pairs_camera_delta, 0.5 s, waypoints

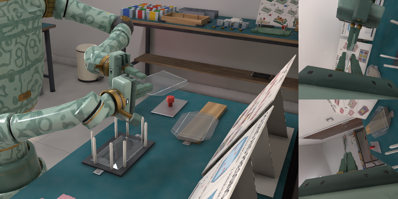R -4 -33 995, 66 -29 69, -9 89 45, 0. L -23 -56 1032, 73 36 -58, -8 89 45, 16. Base. Camera 583, 2 -91 -41

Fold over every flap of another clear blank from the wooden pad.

R: position x=+0 y=-1 z=-1 rotation rx=+0.0 ry=+0.0 rz=-0.1 | L: position x=+1 y=+0 z=+1 rotation rx=+0.0 ry=+0.0 rz=+0.1 grip=-16
